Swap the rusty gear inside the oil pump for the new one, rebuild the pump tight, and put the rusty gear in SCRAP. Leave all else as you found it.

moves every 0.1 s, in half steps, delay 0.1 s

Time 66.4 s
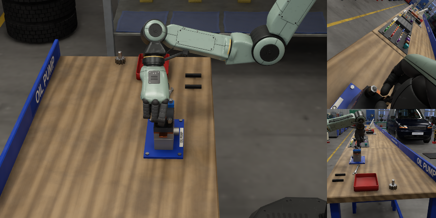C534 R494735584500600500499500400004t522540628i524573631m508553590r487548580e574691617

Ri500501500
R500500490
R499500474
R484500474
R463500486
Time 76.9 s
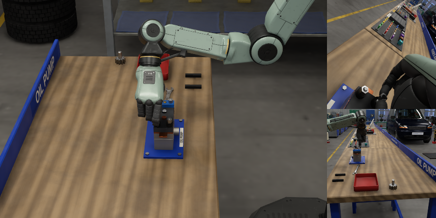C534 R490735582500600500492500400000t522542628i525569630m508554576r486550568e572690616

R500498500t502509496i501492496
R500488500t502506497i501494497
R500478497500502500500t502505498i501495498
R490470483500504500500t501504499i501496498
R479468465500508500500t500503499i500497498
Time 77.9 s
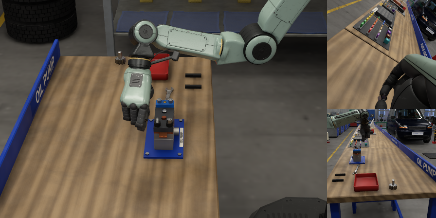C534 R478729563501600501476501403001t522541628i524569630m508553577r486551569e562684607

R474566457498512503500i500498499m500500502r500499502
R488586479m500500502r500500502
R496596495499502502500r500500502
R502592501
R502580501m500500501
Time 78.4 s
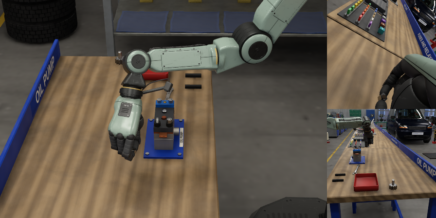C534 R473749555501600500470501405001t522541628i524570631m508553581r486550572e560682604

R500562503
R500542503m500500501
R502526501
R502518501
hold
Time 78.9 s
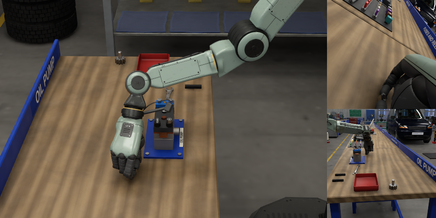C534 R473762555500600500469500405001t522541628i524570630m508553582r486550572e557680604

R502506501
hold
hold
Rt500501500i500499500
Rt500500501i500499500
Rt500499500i500501500
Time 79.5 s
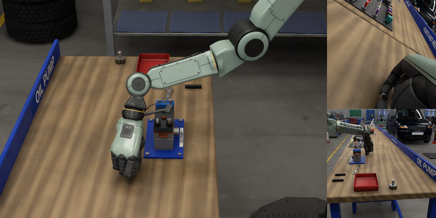C534 R473762555500600499469500405001t522541628i524569630m508553582r486550572e558680604

hold
Rt500498500i500502500
Rt500498500
Rt500497501i499503501
Rt500497501i499504501
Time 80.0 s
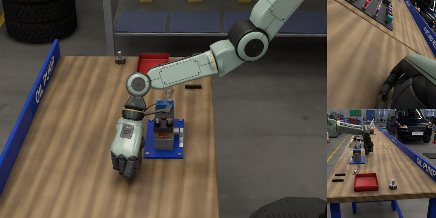C534 R473762555500600500469500405003t522540628i525571629m508553582r486550572e558680604

Rt500497501
R500506500t500497501
R500508500t500497501i499503501
R502510501
R502510501i499503502
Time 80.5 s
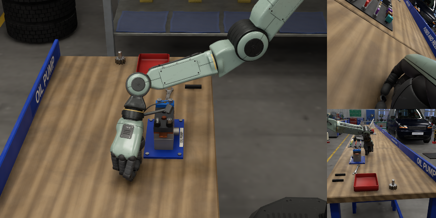C534 R473763555500600500469500405006t522538627i524573629m508553582r486550572e557680604

Rm500499508r500498507
Rt500500501i500500501m500499506r500498505
Rm500500502r500500502
Rm500500497r500501497
Ri500501501m500500498r500500498
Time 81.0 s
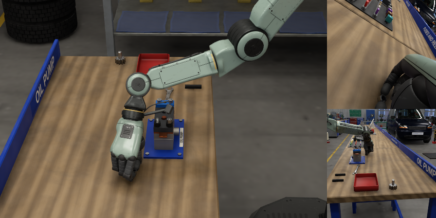C534 R473763555500600499469499405005t522538628i524573629m508552586r487549576e557680604

Rt500499501i499502502m500500501r500499501
R502506501t500498501i499503502m500500504r500499504
R502500501i499504502r500500504
R502488501t500498501
R500470500i499504502
R500450500i500501500
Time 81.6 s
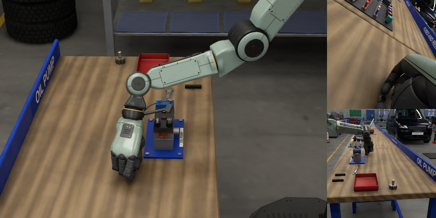C534 R473761555500600500469500405009t522536629i523576631m508552589r487549579e559681604

R503432500
R501418498
R500408500
R501406506501502498500
R506408512501504498500
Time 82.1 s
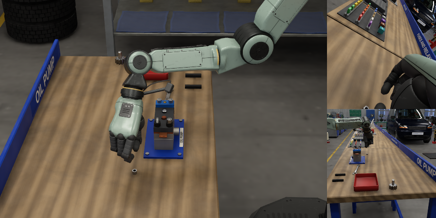C534 R473739555500600500469500405009t522536629i524577630m508552589r487549579e562683605

R515428533500512500500
R529462563500524500500
R542490582500532497500
R544500589500534497500
R545504592501534498500
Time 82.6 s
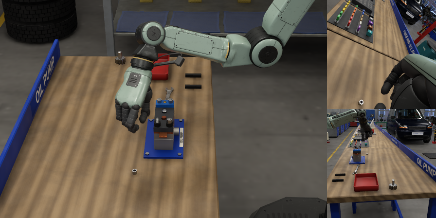C534 R481726569499600500451499413009t522536629i524577630m508552589r487549579e576691612

R544504589501534498500
R543504588501534498500
R543504590501534498500
R543504590501532498500
R543504588501532498500
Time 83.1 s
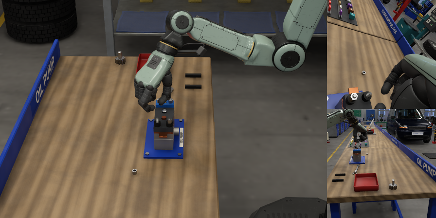C534 R493727594500600499426499433009t522536629i524577630m508552589r487549579e595698618

R537512576501530498500
R529526558503522500500
R517532537503514500500
R507532517
R502526504
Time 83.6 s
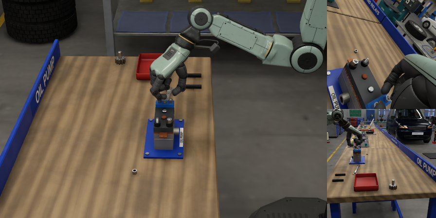C534 R501732610500600500414500450009t522536629i524577630m508552589r487549579e606699619

R500520500
R500512500
hold
hold
hold
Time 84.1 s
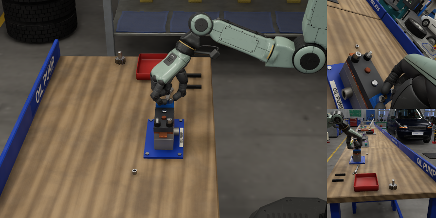C534 R501736610500600500414500449009t522536629i524577630m508552589r487549579e607700619

Rt500503500i500497500
Rt500505500i501495500
hold
Ri501495500
Rt500496500i500495500
Ri500495500
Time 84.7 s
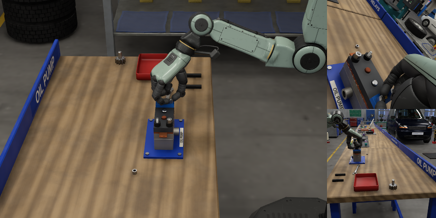C534 R501736610500600500414500449003t522539629i524570631m508552589r487549579e607700619

Rt500500499i500499499
Rt501507498i501495497m500500498r500500498
Rt501512496i502492495m500500496r500500496
R500500500t501511495i502490494
R500500500500486500500t501511496i502489495m500500496r500500497
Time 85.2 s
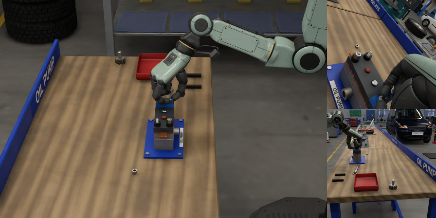C534 R501736610500600500414500449000t523541628i525568630m508552586r487549576e607700619

R500500497500458500500m500500496r500500497
R498500496500438500500m500500496r500500497
R500502497498434499500t501510495i502489494m500500496r500501497
R500502497498434499500m500500496r500501497
R500502497501434498500
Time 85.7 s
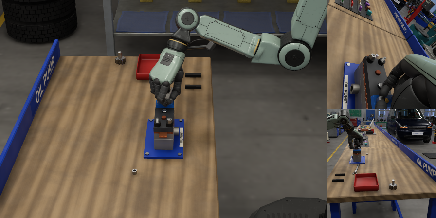C534 R500736609500600500451500413000t522541628i525568631m508552579r487550571e593697622

R500502497501434498500m500501497r500501497
R500502497500434500500
R501500498500448500500
R500500500500476500500m500501499r500501499
hold
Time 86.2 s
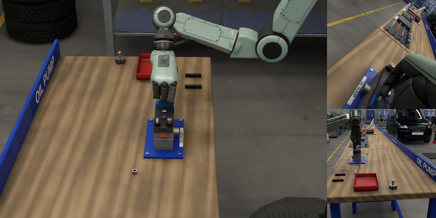C534 R500736609500600500499500400000t522541628i525568630m508553576r486551568e579693624

hold
R497500500t501508497i502492496
R494500501t500503499i500497499
R487500501t500499500i499500500
R479500502i500501500
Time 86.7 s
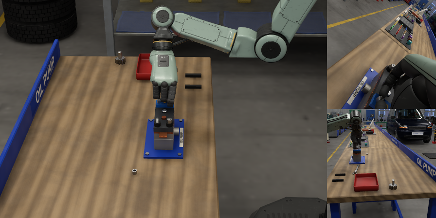C534 R500736609500600500498500400002t523541628i524568631m508554576r486551568e578692624

R481500509t499499500i500501500
R494500515t500498500i500501500
R512500511i499505500m500499506r500498505
R525498506t500499500m500498508r500498507
R534500500i500503499m500499507
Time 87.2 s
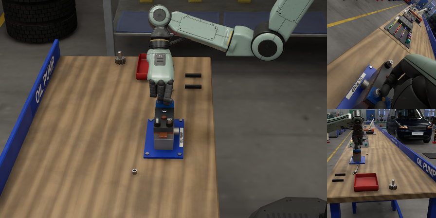C534 R499735611499600500498500400007t523539628i523576632m508553581r487550572e578692625

R534502495
R520500482i501497498
R501500471m500500501r500499501
R474500478i500499500m500500503r500499503
R456500496m500500504r500499503
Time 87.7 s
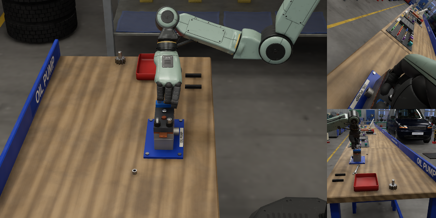C534 R502736607500600500498500400008t526536629i524574630m508552585r487549576e581693624

R461500514500500500500t496503500
R481502526t495505499r500500501
R508502523r500500501
R526498512t500501500m499500501r500500501
R533498502t501499500r500500501
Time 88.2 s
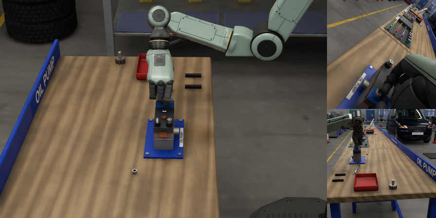C534 R499735611500600500498500400005t521540629i523576631m508552588r487548579e578692625

R534500495t501499500
R518500481i500496499
R498500472
R474500478i500499500m500500501
R457500494
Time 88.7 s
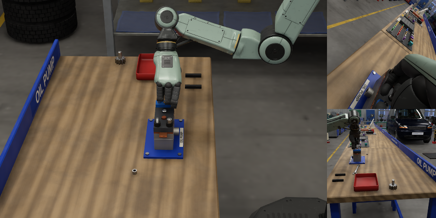C534 R502735607501600500498500400008t526536629i524573631m508552589r487548579e580693624

R461500514t496503499
R481502526t496506498
R508502523t499502499
R526498512r500500501
R533498502
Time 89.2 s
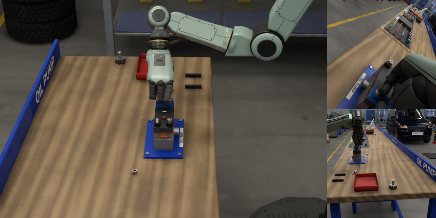C534 R499735611500600500498500400005t522540628i523576632m508552589r487548579e578692625

R534500495
R520500482
R500500473
R474500478
R456500493
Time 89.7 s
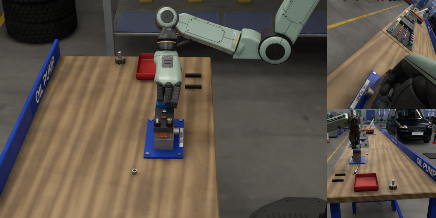C534 R502735607501600500498500400007t526537629i524574631m508552589r487548580e580693624

R461500514t496503500
R480502525t496505499
R508502523
R526498512t501500500
R533498502t501499500
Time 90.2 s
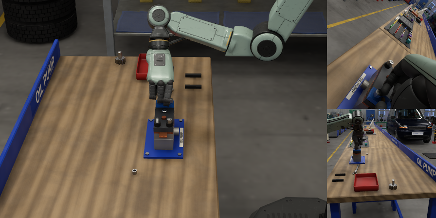C534 R499735611500600500498500400005t522540629i523576632m508552590r487548580e578692625

R532500496
R517500483
R499500470
R475500477
R456500496
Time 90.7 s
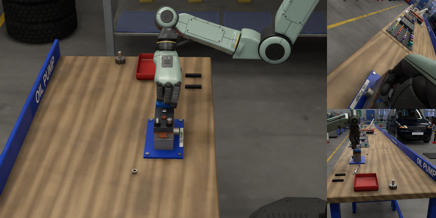C534 R502735607501600500498500400008t526536630i524574631m508552589r487548580e580693623

R461500514t496503499
R480502525t495506498
R496502522t499502499
hold
hold
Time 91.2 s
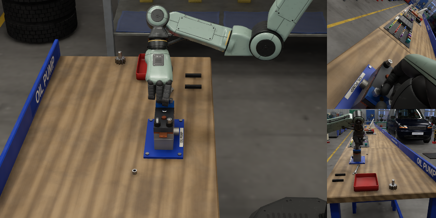C534 R497735611500600500498500400004t522540628i524573631m508552589r487548580e576691625

hold
hold
hold
hold
R500498500
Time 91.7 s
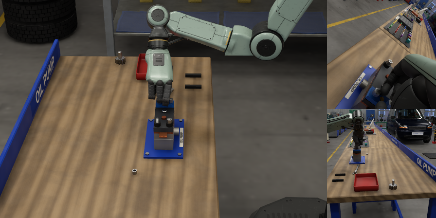C534 R497735611500600500498500400004t522540628i524573631m508552589r487548580e576691625

hold
hold
hold
R513500502
R526500504
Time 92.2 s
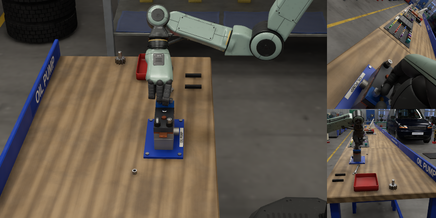C534 R498735611500600500498500400004t522539628i524574631m508552589r487548580e577691625

R532500501
R532502496
R520500482
R501500471
R474500478
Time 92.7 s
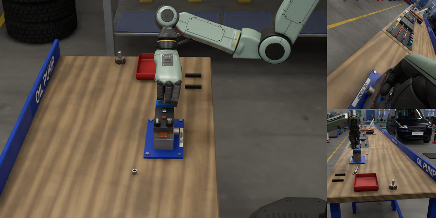C534 R503735607500600500498500400005t522539629i524574631m508552589r487548580e582694624

R455502494
R459500512
R481502526t496505499
R510502524
R528498513t500501500
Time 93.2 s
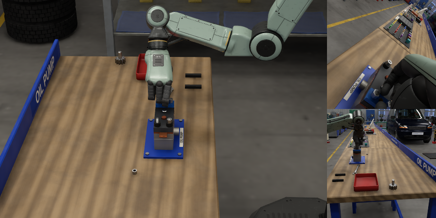C534 R498736611500600500498500400004t521540629i524573631m508552589r487548580e576691625

R533498502t501500500
R531500495
R517500483
R501500471i500498499
R475500477
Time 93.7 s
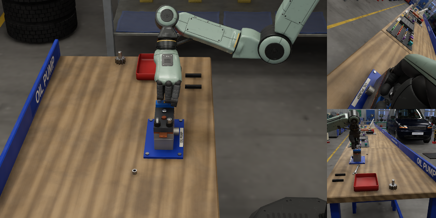C534 R503735607500600500498500400005t523539629i524573631m508552589r487548580e582694624

R457500494i500500499
R461500514t496503499i500501500
R481502526t496505497
R508502523t499502499
R526498512
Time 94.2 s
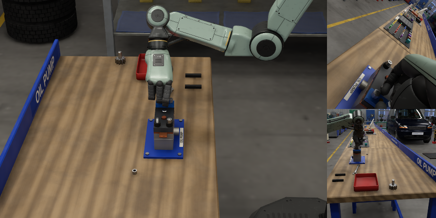C534 R498735611500600500498500400005t522539628i524574631m508552590r487548580e576691625

R533498502i500499500
R531500495
R517500483
R499500470t500499500i500498499
R475500477
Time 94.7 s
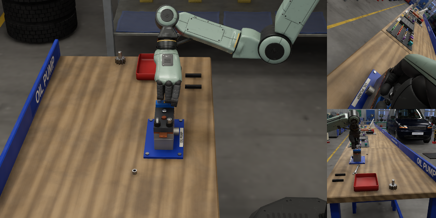C534 R503735607500600500498500400006t522538629i524574631m508552589r487548580e582694624

R457500494t500501500
R461500514
R481502526t497505498
R508500523t499502499
R526498512
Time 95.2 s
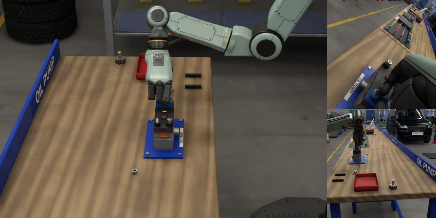C534 R498735611500600500498500400005t522539628i524574630m508552589r487548580e576691625

R533498502
R534500495i500498499
R518502481t500499500
R498502472i500498499
R474500478i500499500
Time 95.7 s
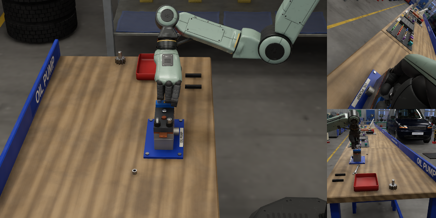C534 R503735608500600500498500400005t522539628i524574631m508552589r487548580e582694624

R457498494t500501500
R461500514t496504499
R481502526t497505498
R508500523
R526498512t500501500
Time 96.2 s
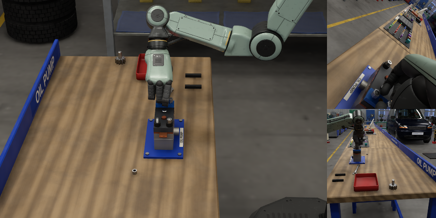C534 R498735611500600500498500400004t522540628i524574631m508552589r487548580e576691625

R533498502t500500501
R534500497
R520502500
Ri500497499
Ri500499500
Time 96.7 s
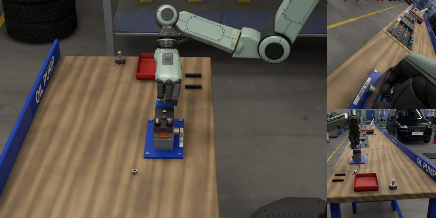C534 R504735611500600500498500400004t522540629i524574631m508552589r487548580e582694625

hold
R501498496
R498498482
R494500471
R475500477
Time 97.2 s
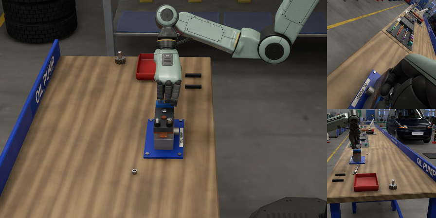C534 R503735607500600500498500400006t522538630i524573631m508552589r487548580e581694624

R457500494t500501499
R461500514
R482502524t497506497
R511500523t499502499
R528498513
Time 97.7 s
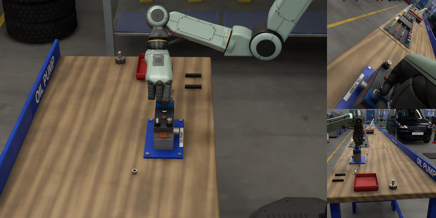C534 R498735610500600500498500400004t521540628i524573631m508552589r487548580e576691625

R533498502t501499501
R531500495
R517502483i501497498
R501502471
R474500478
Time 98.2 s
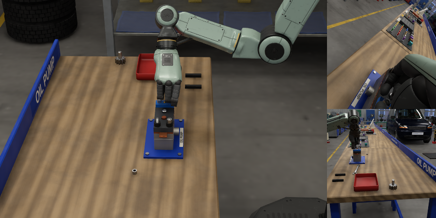C534 R503735607500600500498500400006t523538629i524574630m508552589r487548580e582694624

R456498496
R461498514t496504498
R482502524t496506497
R510502524t499502499
R528498513
